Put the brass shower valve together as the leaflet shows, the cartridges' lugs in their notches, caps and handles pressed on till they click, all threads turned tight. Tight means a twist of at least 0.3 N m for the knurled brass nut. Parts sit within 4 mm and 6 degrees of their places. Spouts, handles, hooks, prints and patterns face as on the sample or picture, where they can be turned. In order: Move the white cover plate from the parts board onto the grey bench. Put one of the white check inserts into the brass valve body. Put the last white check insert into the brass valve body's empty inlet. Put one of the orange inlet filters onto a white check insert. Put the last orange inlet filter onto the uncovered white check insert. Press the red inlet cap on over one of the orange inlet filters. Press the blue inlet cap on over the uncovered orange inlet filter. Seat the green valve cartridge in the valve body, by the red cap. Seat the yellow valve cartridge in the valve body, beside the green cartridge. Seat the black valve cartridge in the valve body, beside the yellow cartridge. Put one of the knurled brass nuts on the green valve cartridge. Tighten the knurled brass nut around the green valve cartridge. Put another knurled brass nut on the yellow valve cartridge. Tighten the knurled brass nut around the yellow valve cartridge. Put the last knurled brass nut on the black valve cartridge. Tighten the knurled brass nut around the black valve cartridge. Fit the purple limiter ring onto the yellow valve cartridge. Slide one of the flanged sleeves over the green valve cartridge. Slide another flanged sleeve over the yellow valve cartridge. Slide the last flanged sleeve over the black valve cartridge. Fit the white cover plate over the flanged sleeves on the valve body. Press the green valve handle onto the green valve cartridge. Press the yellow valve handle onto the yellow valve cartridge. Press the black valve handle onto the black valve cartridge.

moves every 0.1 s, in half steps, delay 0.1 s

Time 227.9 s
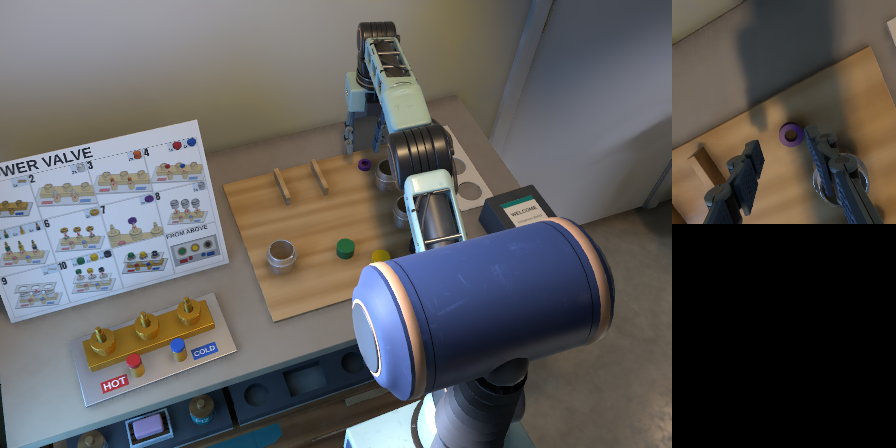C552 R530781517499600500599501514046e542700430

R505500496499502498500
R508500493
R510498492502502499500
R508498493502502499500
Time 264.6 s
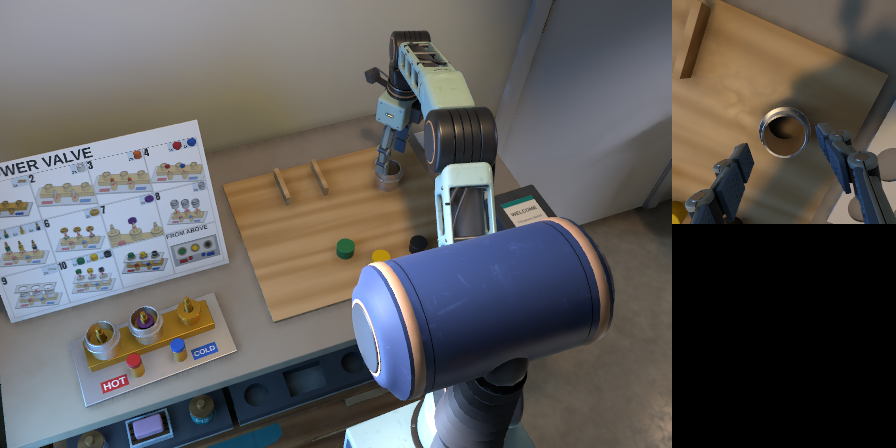C552 R545776503499600500552500585068e553680419

hold
hold
R498510501
R498522501
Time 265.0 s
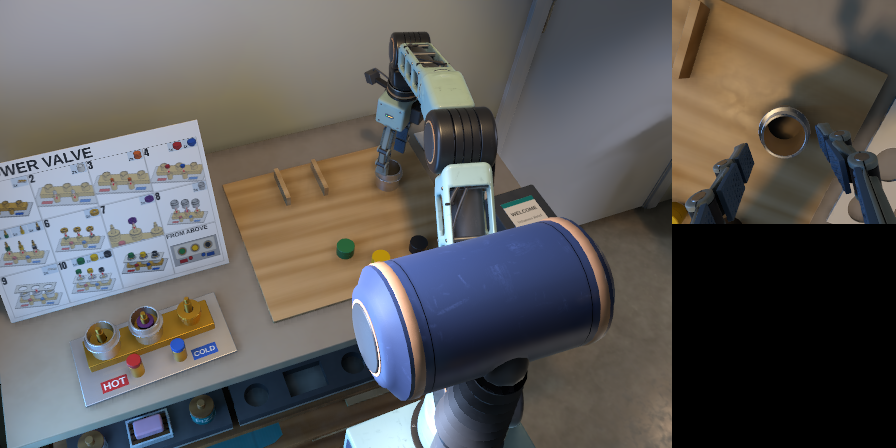C552 R545776503500600500552500585068e552679419

R498530501
R501530502
R500522500
R500514500
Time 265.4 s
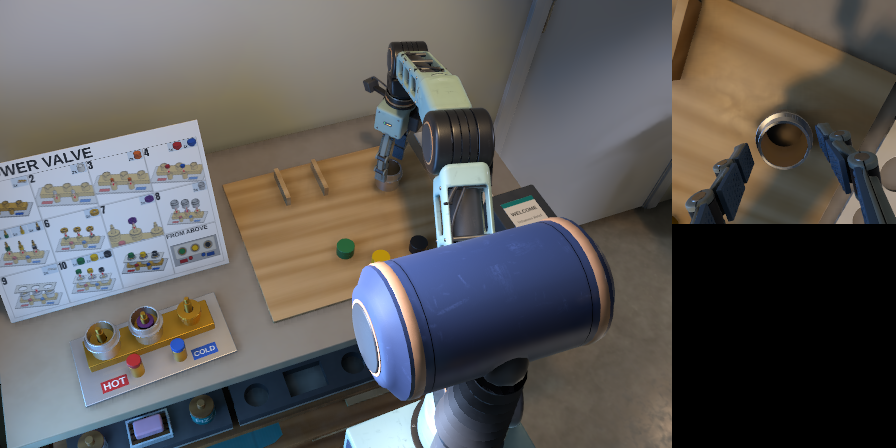C552 R544782503500600500552500585068e552681421

R500508500
hold
hold
R500498500499500498477
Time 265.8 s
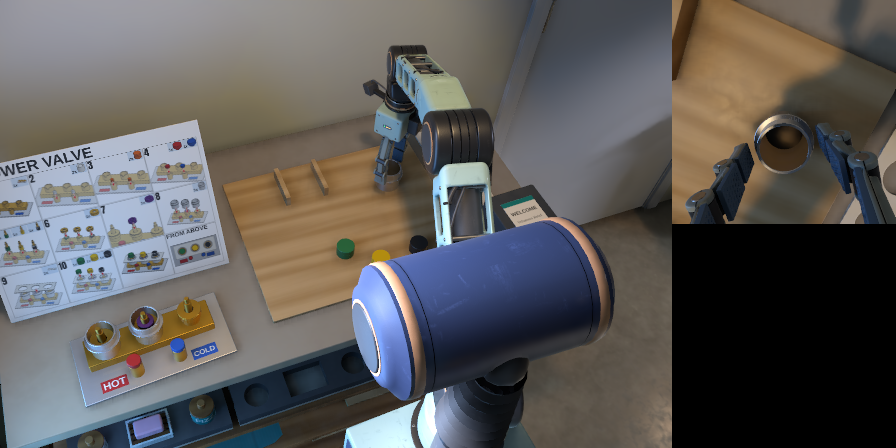C552 R544783503500600500552500585068e552682421

hold
hold
hold
hold
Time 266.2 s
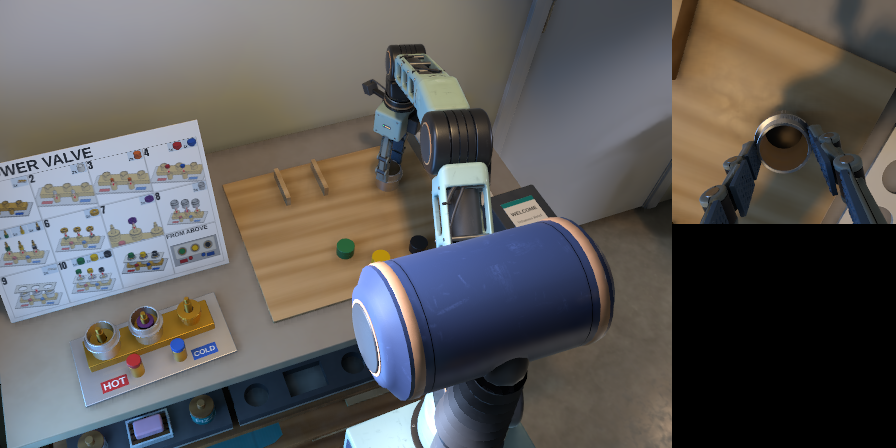C552 R544783503500600500552500585052e552682421

hold
R500500500500500500493
R500500500500500500504
hold
hold
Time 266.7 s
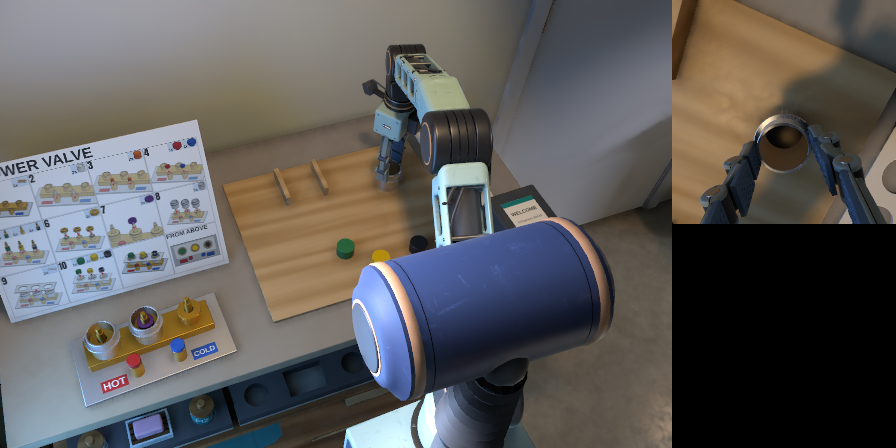C552 R544783503500600500552500585051e552682421

hold
hold
R499484498
R496464495
R480440482
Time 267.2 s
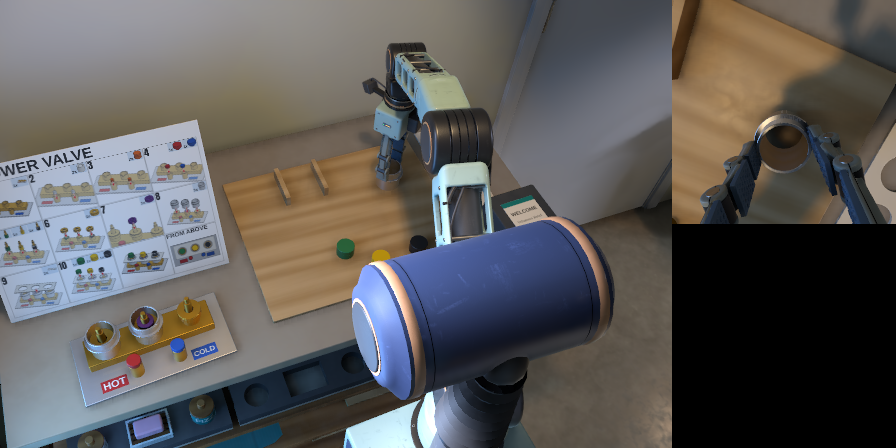C552 R544781503500600500552500585051e552682421

R462428464
R441438444500500500500
R428458430
R423470428
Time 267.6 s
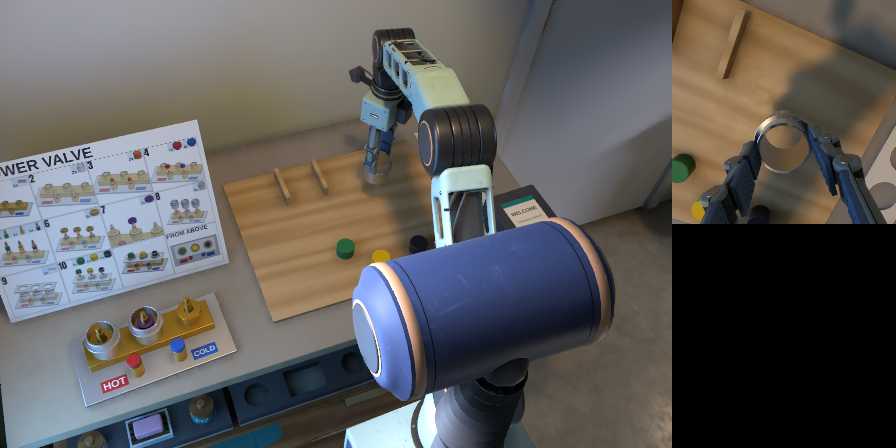C552 R534768494500600501552499585051e549672413

R421470428
R420470425
R422472426
R421474426
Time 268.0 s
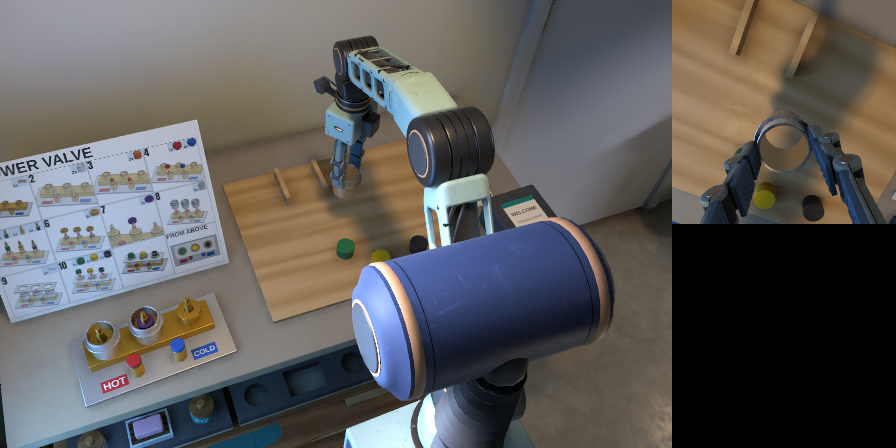C552 R517762478500600501552499585051e544663400

R420476425
R422480424
R420482425
R420486425
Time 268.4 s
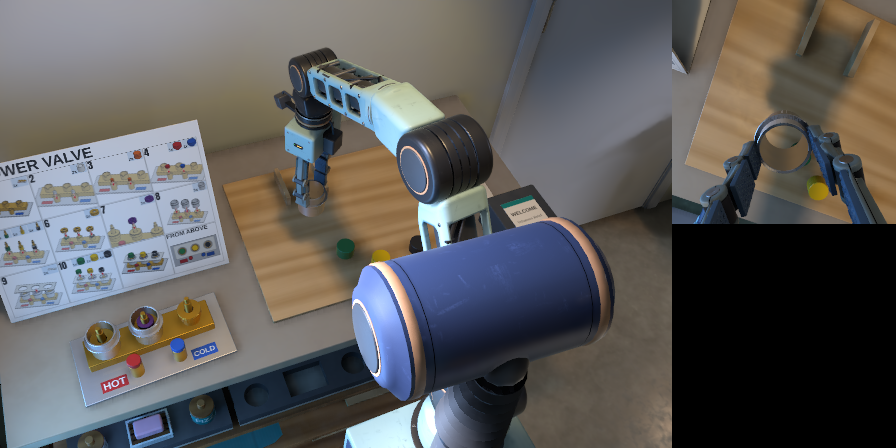C552 R500757461500600501552499585051e540658390

R420490425
R420492425
R420496425
R417500424
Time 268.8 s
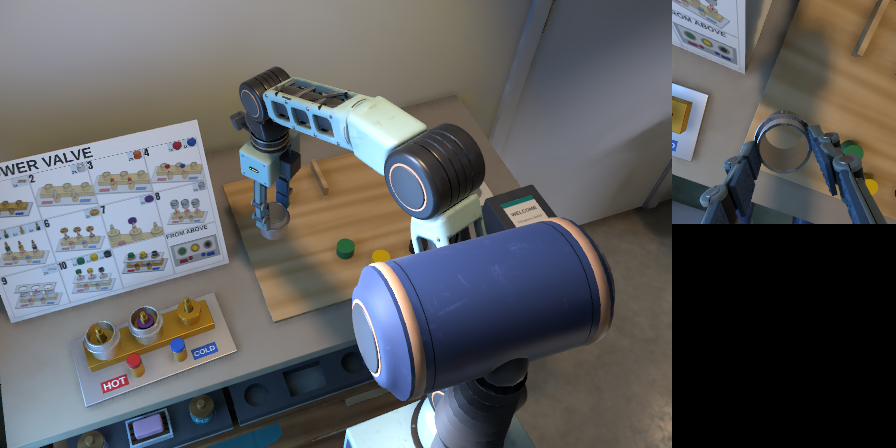C552 R482754445501600500553499585051e537656383

R416502422
R419504423e467504477
R420504425
R418506425
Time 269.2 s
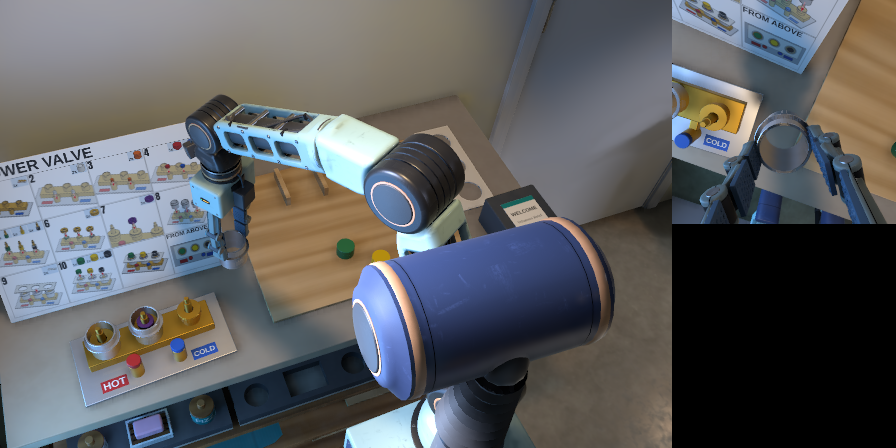C552 R464755428501600500552499585051e530656378

R421512426
R434536438
R451560453
R472560475
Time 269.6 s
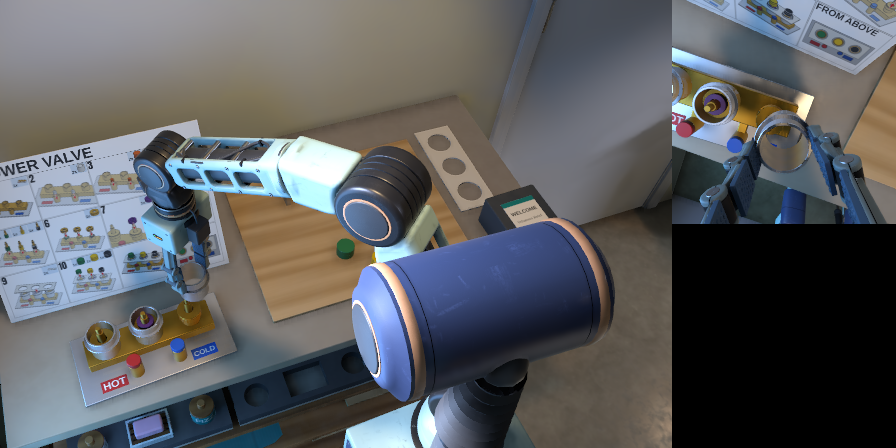C552 R448761414501600500552499585051e522659375

R490544491
R500522500
R503508501500500500500
hold
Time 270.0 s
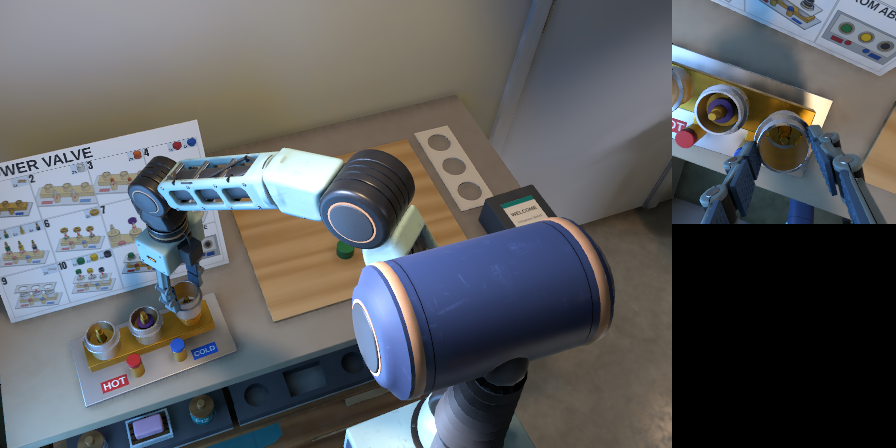C552 R446769411500600500552500585051e517662376

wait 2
R500502500
R500504500
R501506502
R501506502
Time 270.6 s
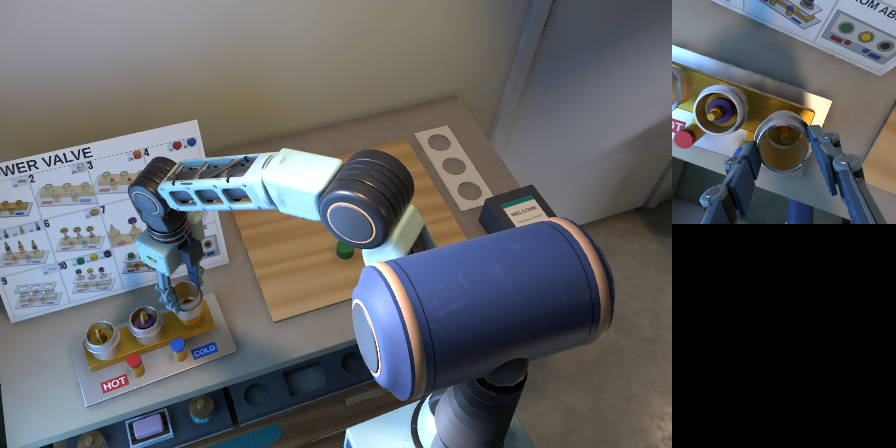C552 R446769411501600500552499585051e517662376

R502506499
R502506499
R500506500
R500508500
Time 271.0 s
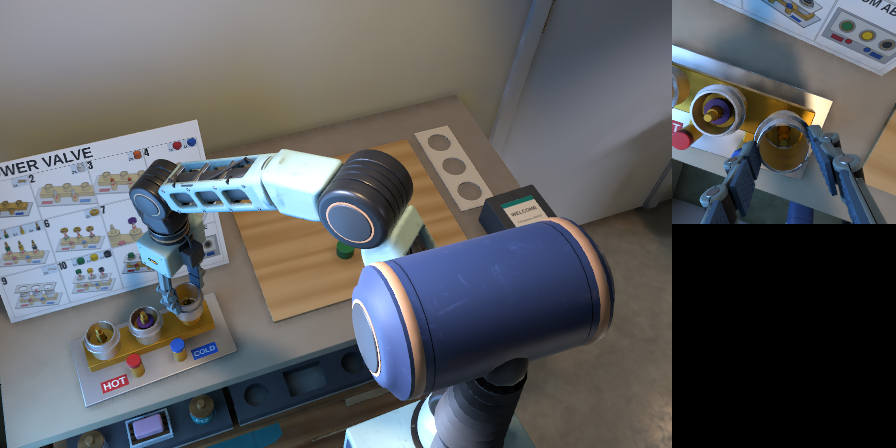C552 R446771412501600500552499585051e517662377

R500510500
R500510500
R500510500
R500510500
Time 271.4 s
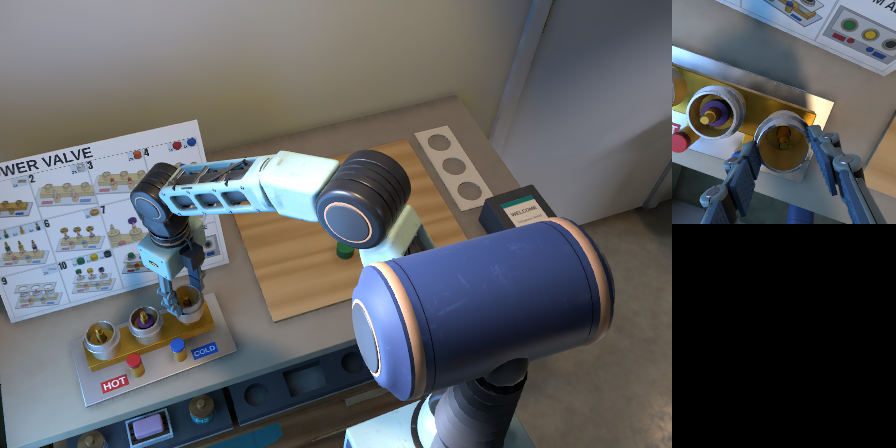C552 R446773412501600500552499585051e516663377

R500512500
R500512500
R500512500
R500510500
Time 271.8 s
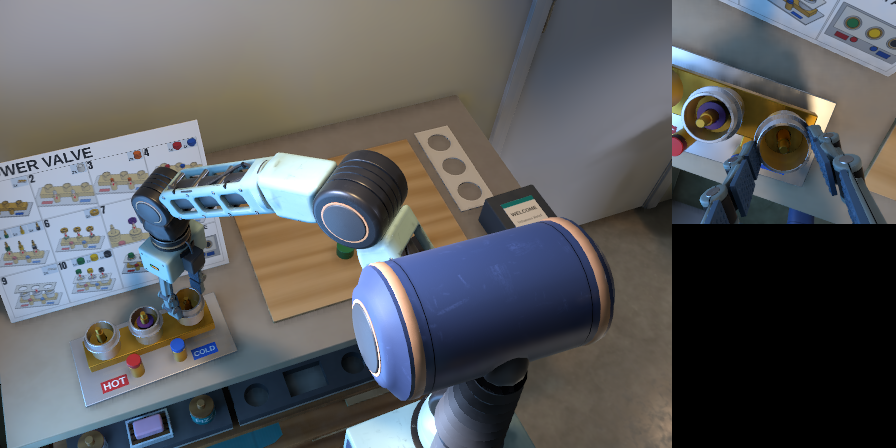C552 R446775412501600500552499585051e515664378

R500510500
R500510500
R500510500
R500508500
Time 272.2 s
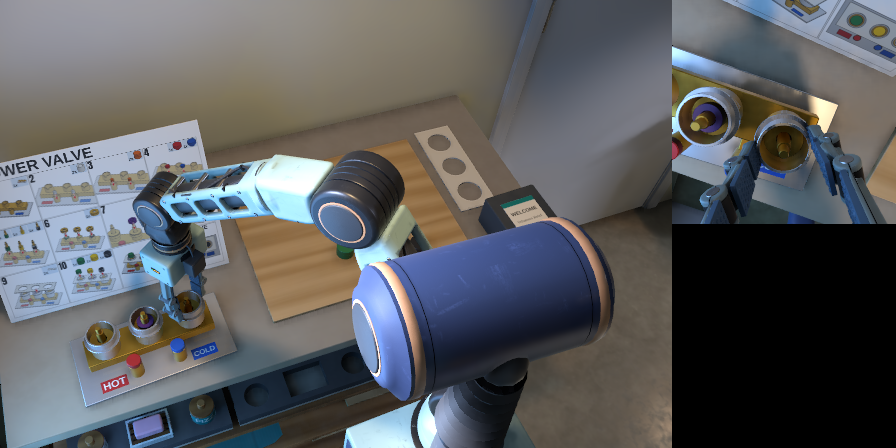C552 R446778412501600500552499585051e514665378

hold
hold
R500502500500500500512
hold
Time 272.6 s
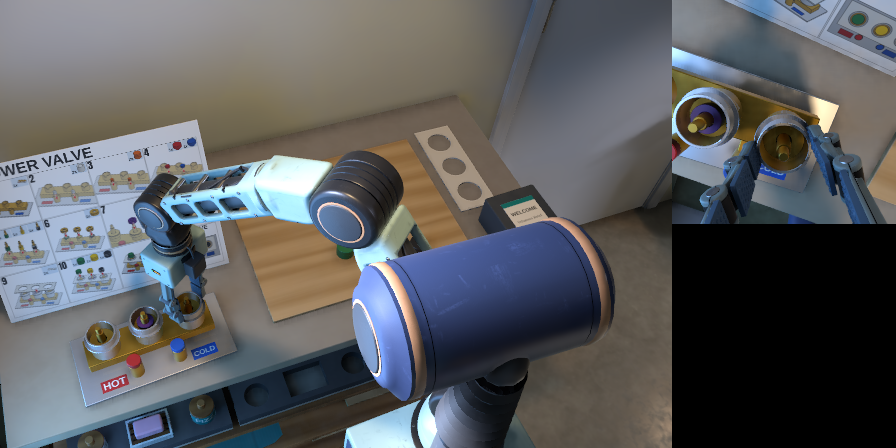C552 R446778412501600500552500585051e514665378

hold
hold
R500490500
R501474502500502500500
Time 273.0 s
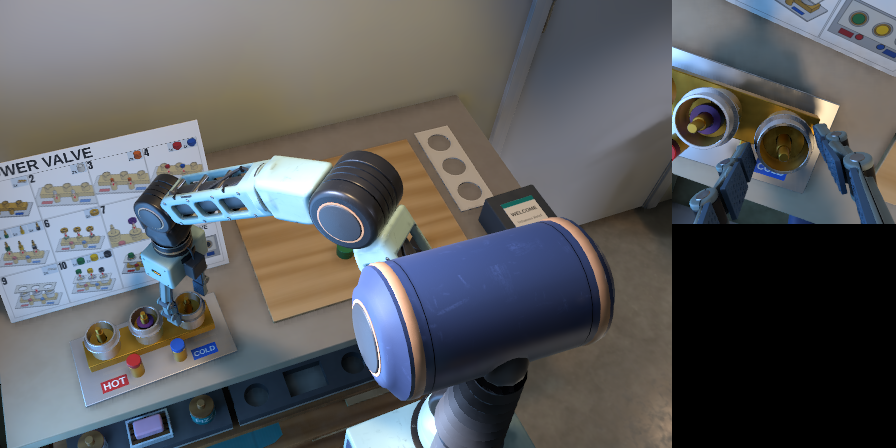C552 R446779412501600500552500585063e514665378

R515458511500506500500
R538446530500510500500
R563452548500512500540
R578476559500512500540
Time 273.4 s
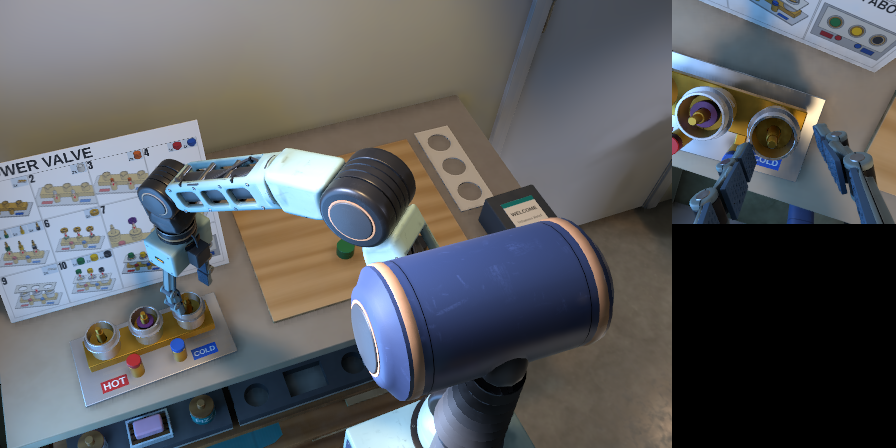C552 R450770415500600500556499583063e519661377

R585492567500510500539
R587496570500510500500
R586496569499512498500
R585498567499512498500
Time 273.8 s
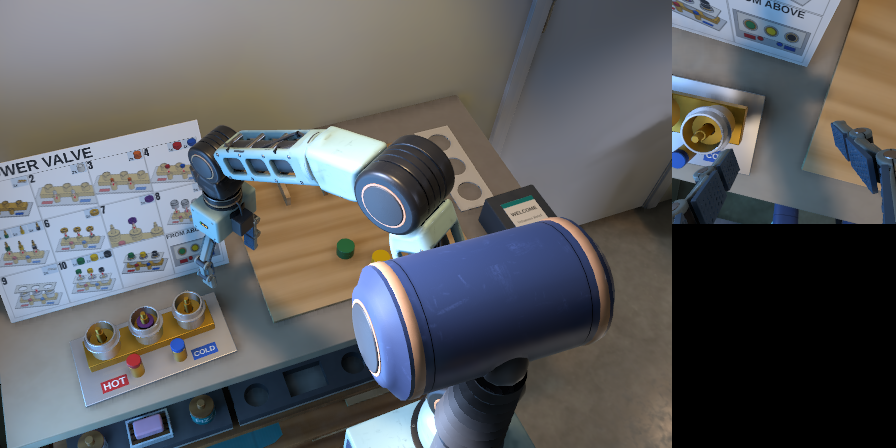C552 R468767428500600500563500578104e529657379

R587496566500510500500
R585496567502510499500
R586498569502512499500
R585500567500510500500
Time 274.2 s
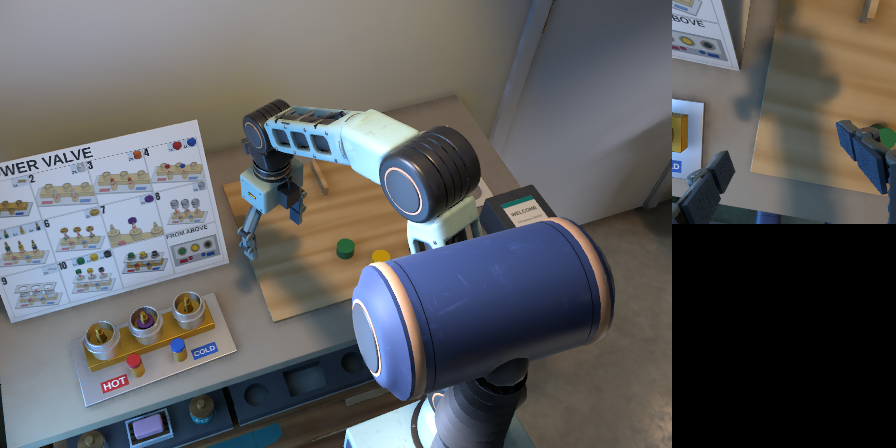C552 R487766443500600500569500572105e536656382

R589500570499510498500
R585504567499512498500
R586506569502512499500
R588508568502512499500
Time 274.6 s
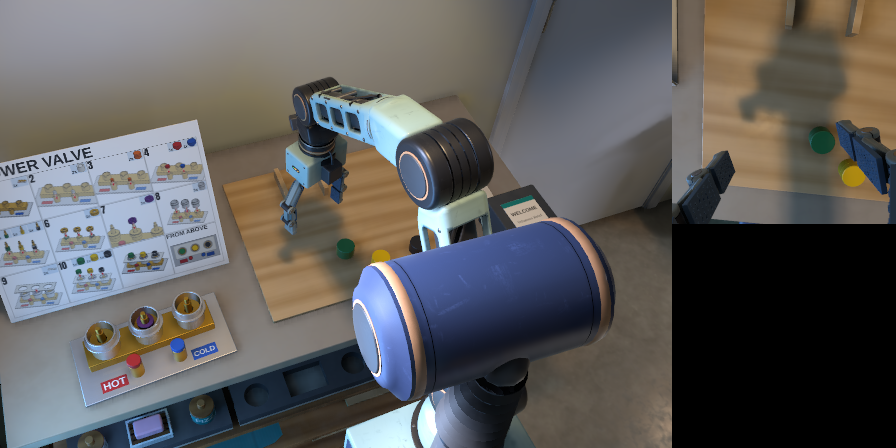C552 R505766457500600500575500567105e540657388

R586510569502512499500
R586514569500510500500
R586514569500510500500
R585516567502512499500
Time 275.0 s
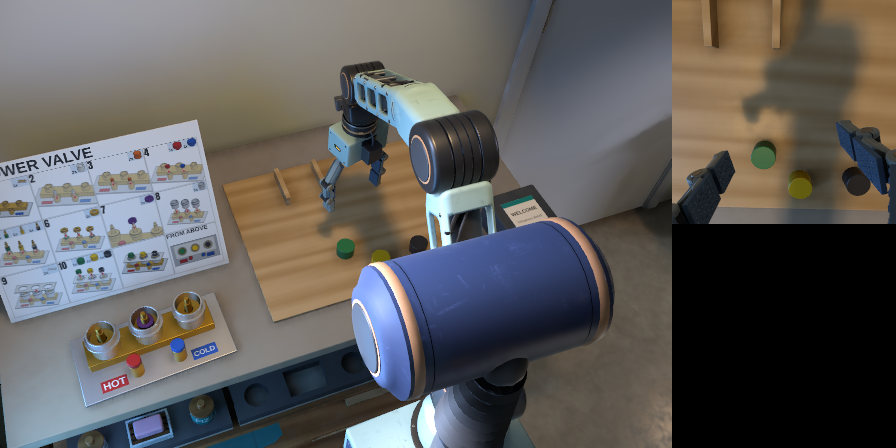C552 R525768472500600500580500560105e545660396

R585518565502512499500
R585520565502512499500
R586522569502512499500
R584524568502510499500
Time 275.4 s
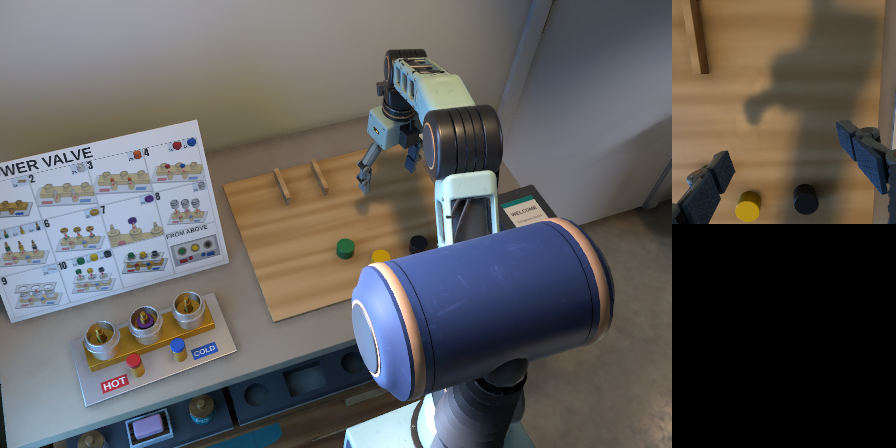C552 R543772487500600500585500553105e550667407

R585524567502510499500
R585524567502512499500
R585522567502512499500
R585524567502512499500
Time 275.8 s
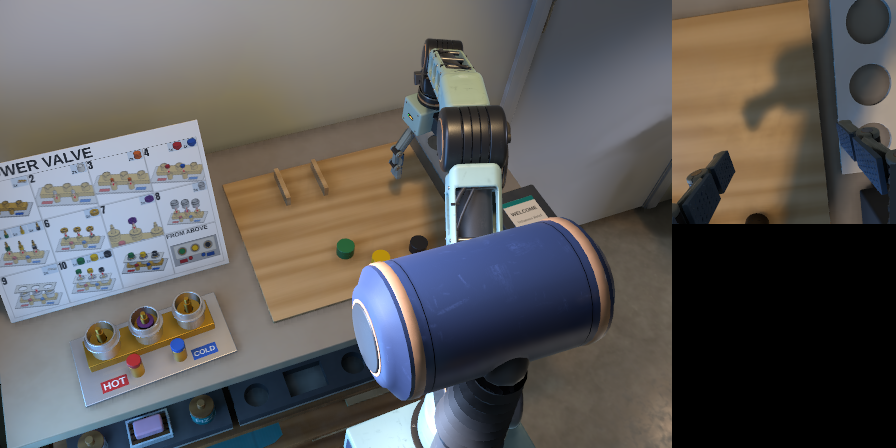C552 R562777501500600500589500546105e557678418

R583526566502512499500
R578530563502510499500
R558534548503508501500
R532536526503506501500
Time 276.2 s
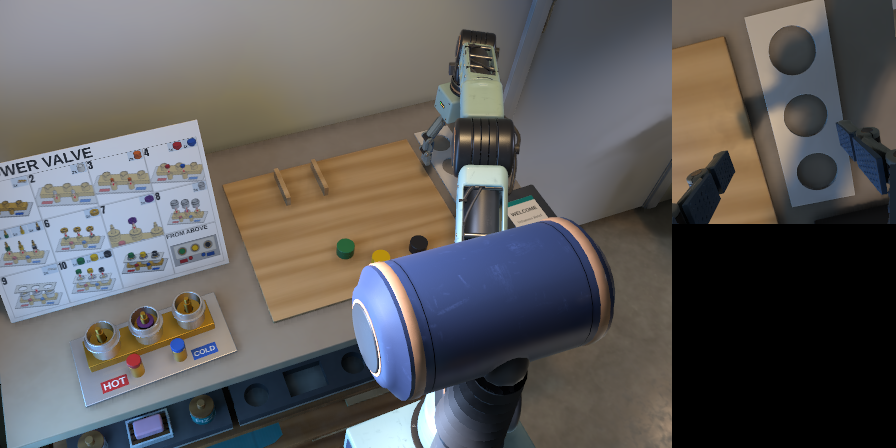C552 R580783515500600500593500538105e566695430

R510526509502504499500
R500512504
hold
R500498500
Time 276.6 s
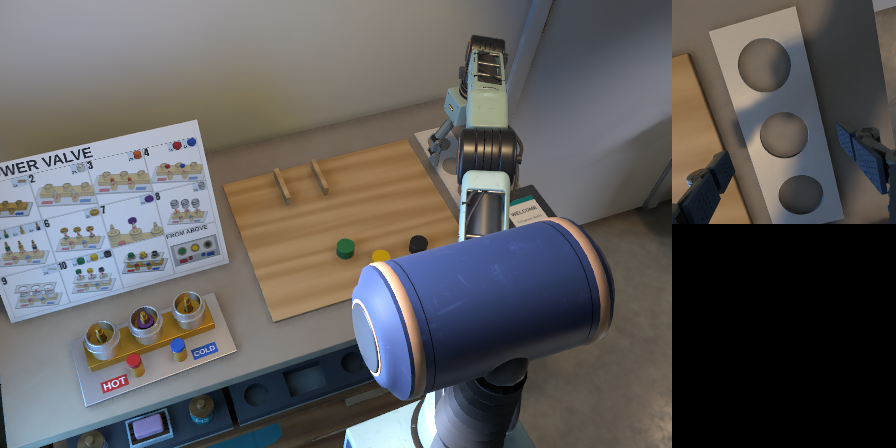C552 R584789518500600500594500535105e569703433

hold
hold
hold
R500510500
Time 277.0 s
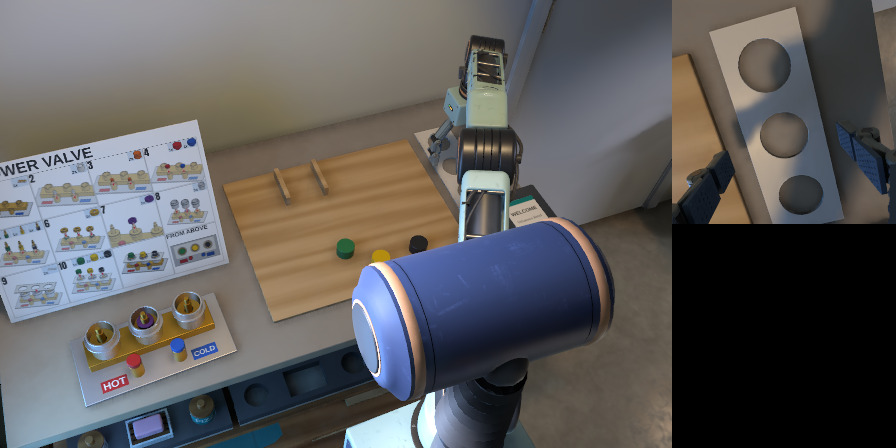C552 R584789518500600501594500535105e569702433

R500522500
R500532500
R500532500
R500526500
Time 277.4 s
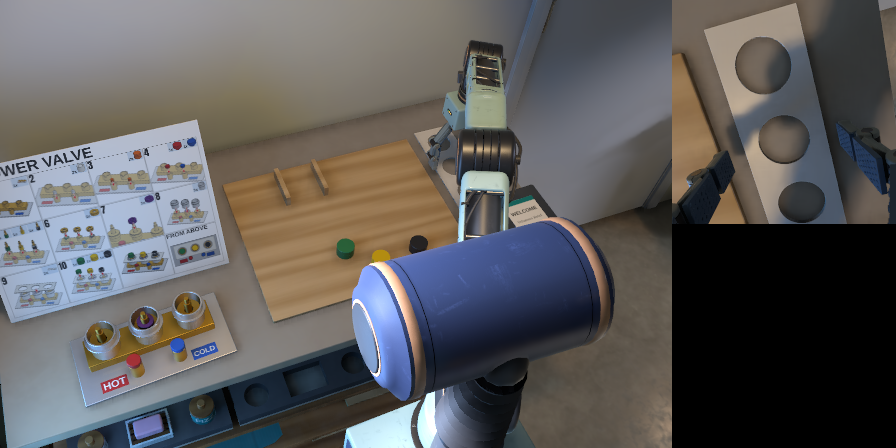C552 R584793518500600501594500535105e569704434

R500516500500502500500
R500506500
R500502500500500500500
R500500500500500500474
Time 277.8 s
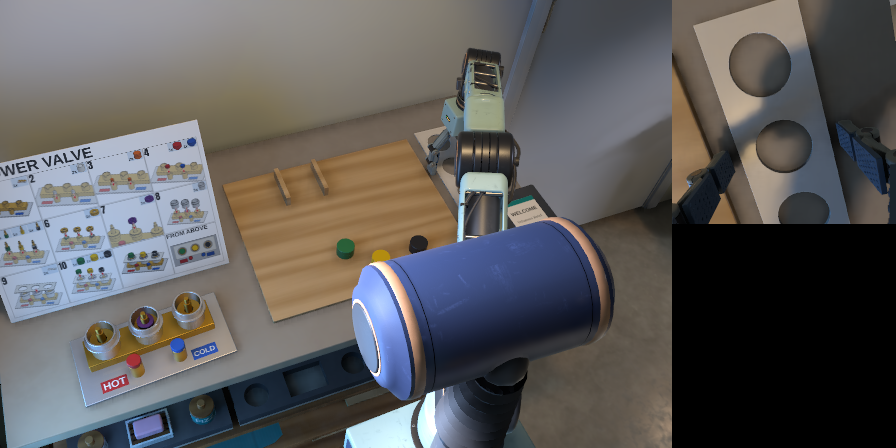C552 R584796518500600500594500534105e569705434

hold
hold
hold
hold
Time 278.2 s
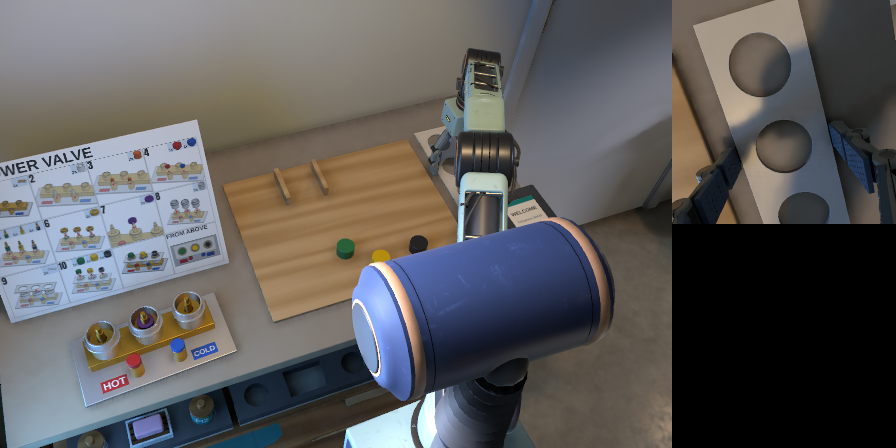C552 R584796518500600500594500534090e569705434

hold
hold
hold
hold
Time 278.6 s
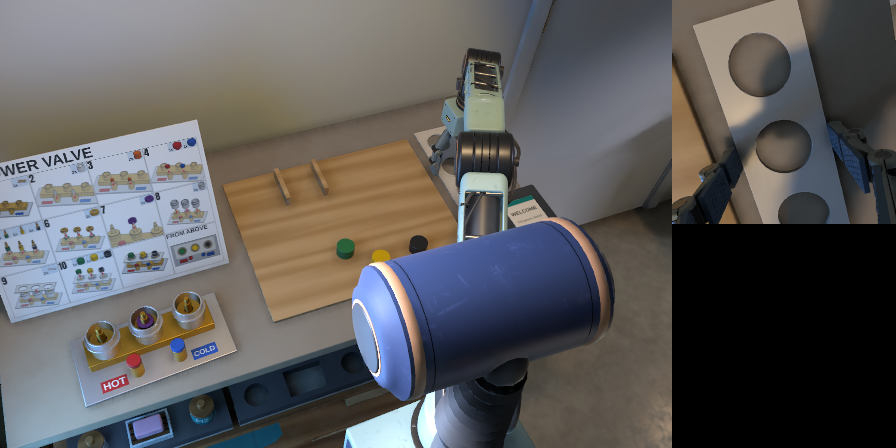C552 R584796518500600500594500534089e569705434

hold
R500484500500498500500
R500464500500494500500
R497434499500488500500
R493412492500482500500
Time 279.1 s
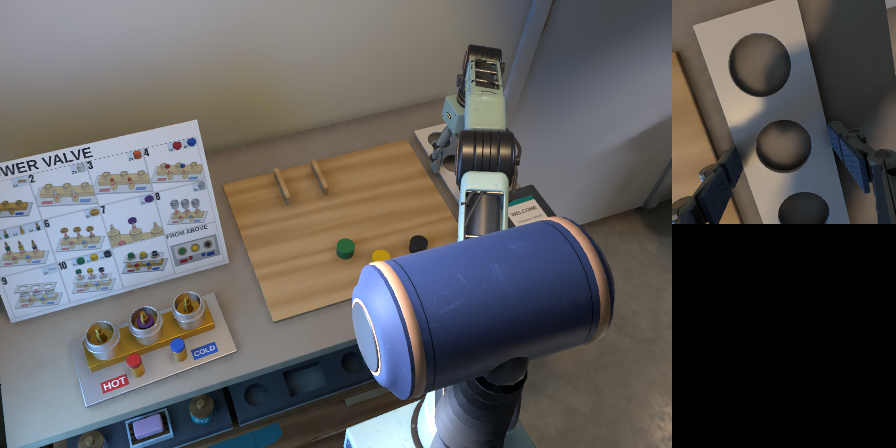C552 R584793518500600501593500536089e569704434

R476404477500476500500
R454418462498474501500
R436440448500474500500e459416452
R425466438499476498500e454418445
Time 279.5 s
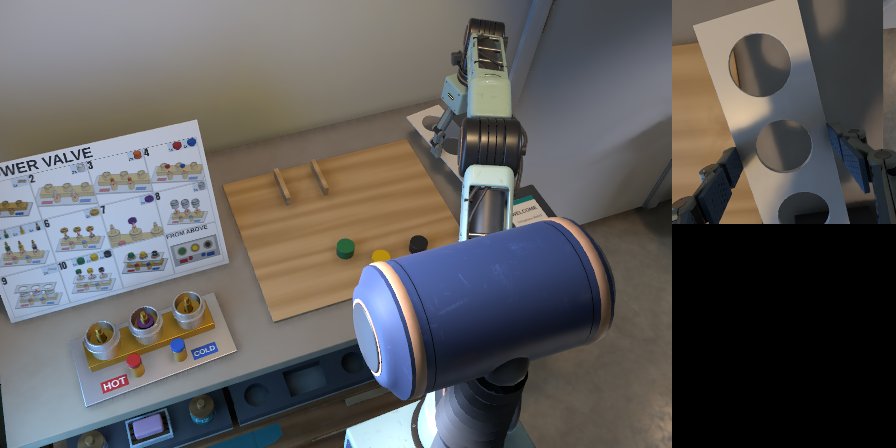C552 R579774514500600501586500551089e566691427

R419480429497478499500e460426443
R418488430498478501500
R418492430498478501500
R418490430498480501500
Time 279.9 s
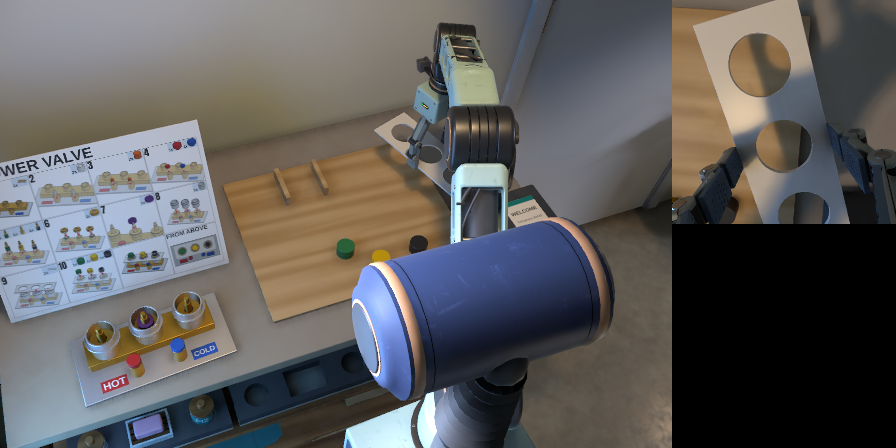C552 R562769500500600501576499565089e558674415

R418490430498480501500
R418490430498480501500
R418492430498478501500
R418492430498478501500
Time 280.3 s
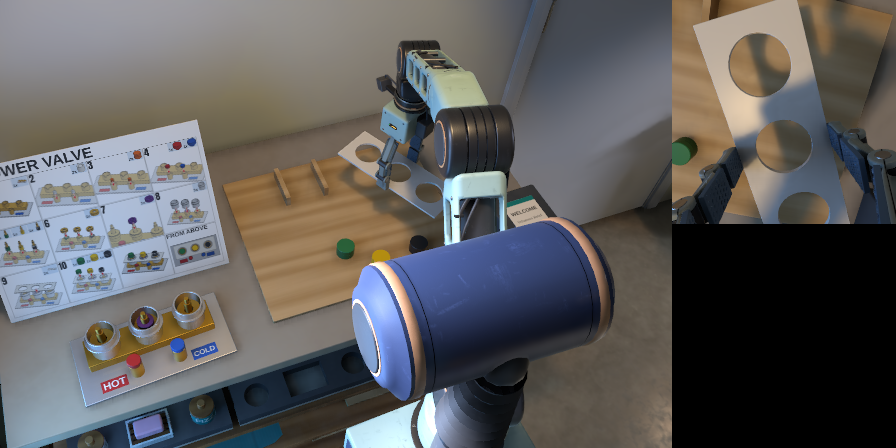C552 R544767485500600501565499576089e552664403

R418492432500480500500
R416492432500480500500
R416494432498480501500
R415494433498478501500
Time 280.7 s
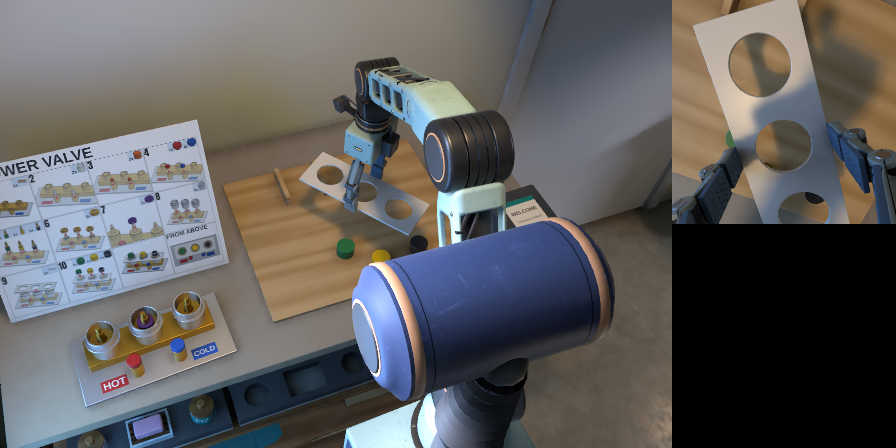C552 R526766470500600501552499585089e548658393

R415496435498478501500
R415496435498478501500
R416498437498478501500
R414498438500476500500
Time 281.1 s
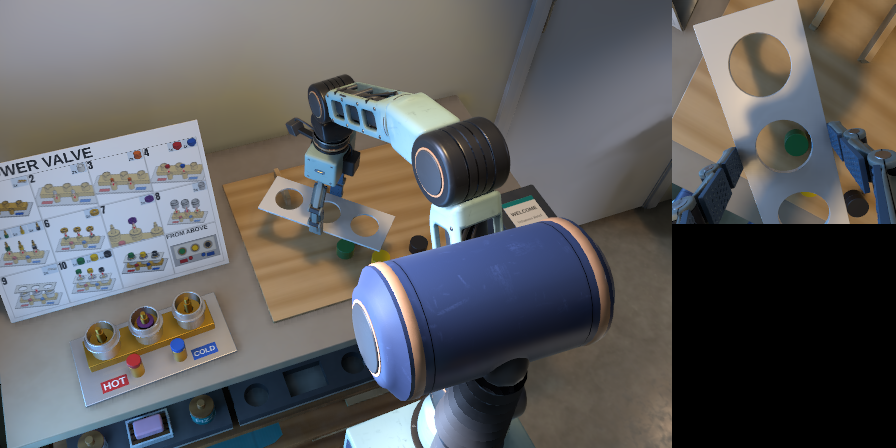C552 R507765455500600501537500593089e544655386

R411500439500476500500
R411500439498476501500
R411502439498476501500
R411502441499476503500
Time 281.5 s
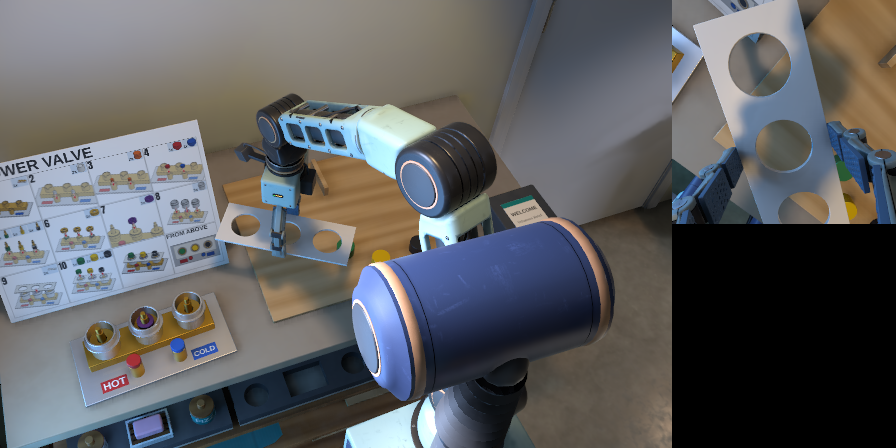C552 R488765442500600500520500598089e539655382

R409502440501476502500
R409502442501476502500
R409504442498476501500
R409504440498476501500
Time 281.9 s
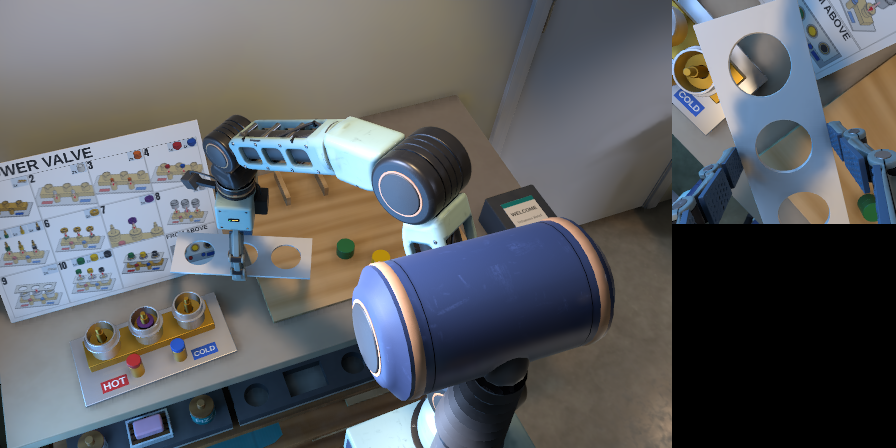C552 R468765429500600501502500600089e532657382

R409504442501476502500
R409502442501476502500
R409502440501474502500
R412506443500476500500
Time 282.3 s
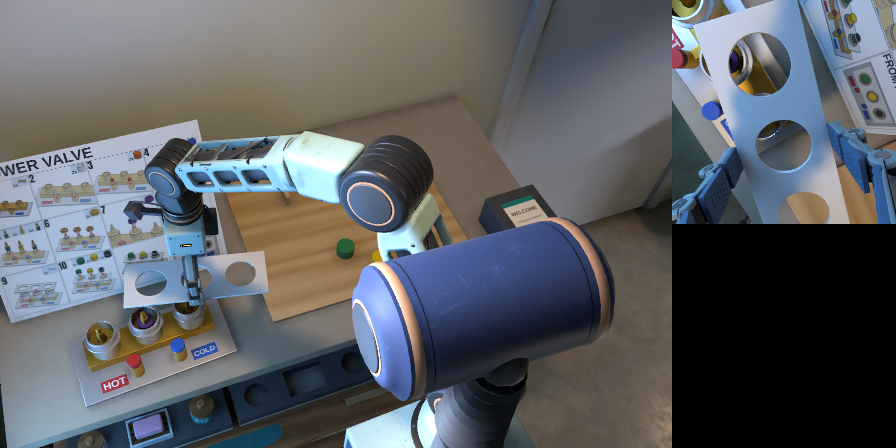C552 R448766416500600500483500599089e521662382

R418518447499476503500
R427530454499474503500
R456536471501480502500
R482534488501488502500
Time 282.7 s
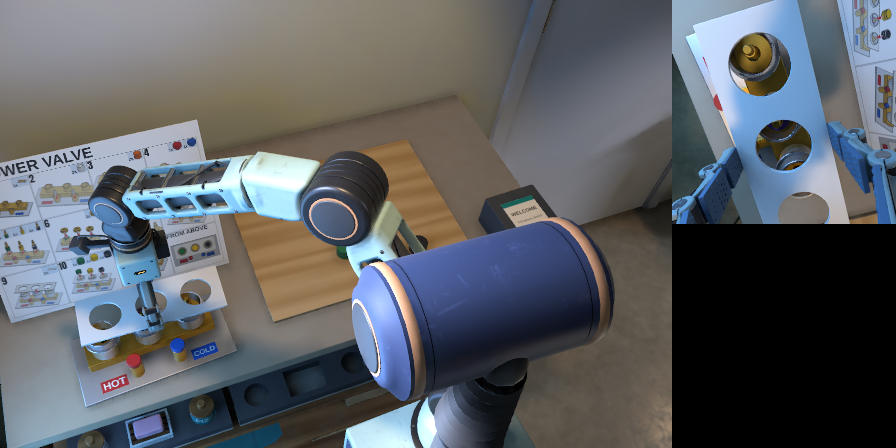C552 R430770405500600500465500594089e510670382

R499520498
R503506501498498501500
R500498500
hold
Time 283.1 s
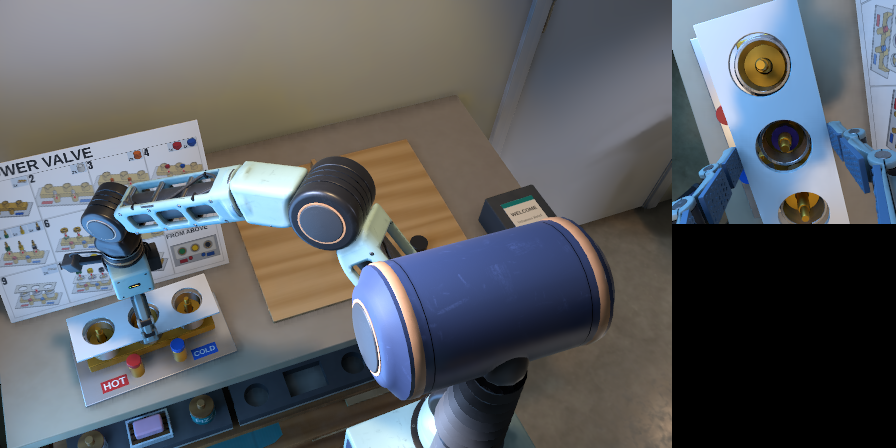C552 R428775403499600500459500591089e507672383

hold
R501502502
R499504503502500499500
R501504502
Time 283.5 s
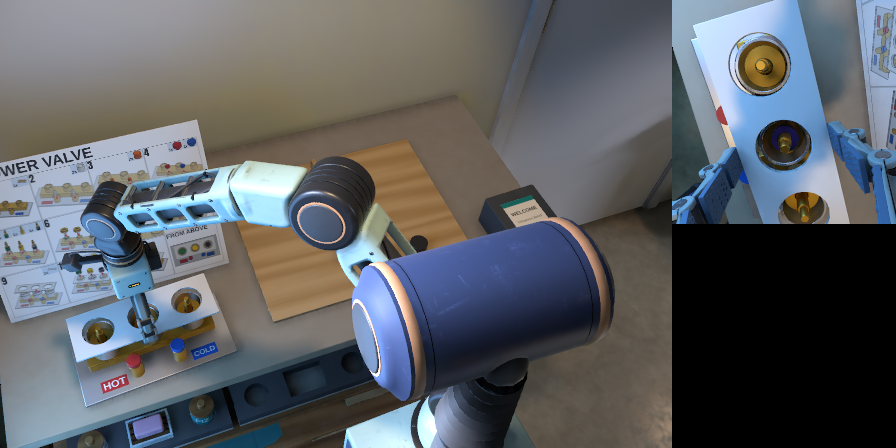C552 R428775403499600500459500591089e507672383

R500506500
R500506500
R500508500
R500508500
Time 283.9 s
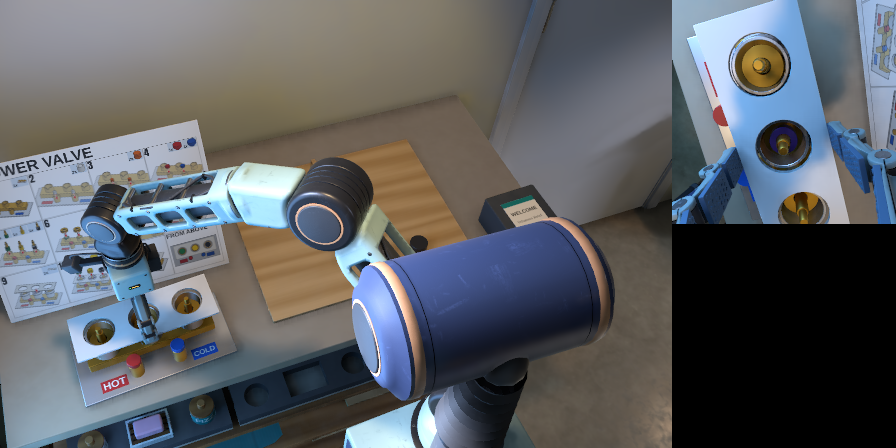C552 R428776404500600500459500591089e507672383

R500508500
R500508500
R500510500
R500510500
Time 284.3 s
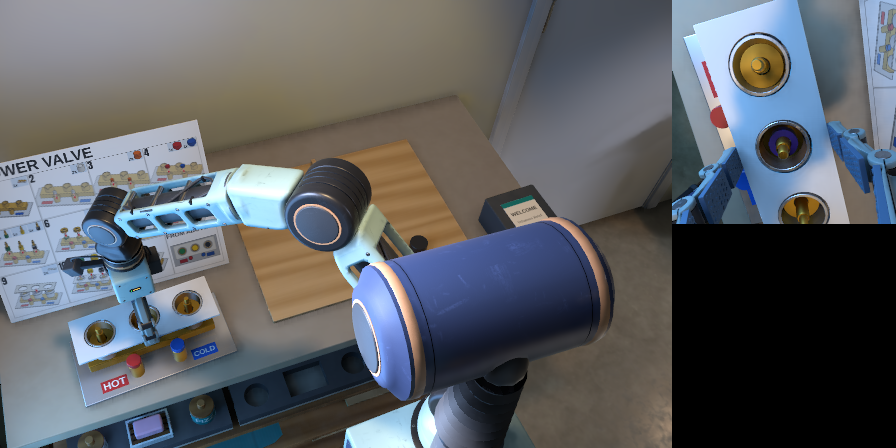C552 R428778404500600500459500591089e506673383

R500510500
R500506500
R500504500
hold
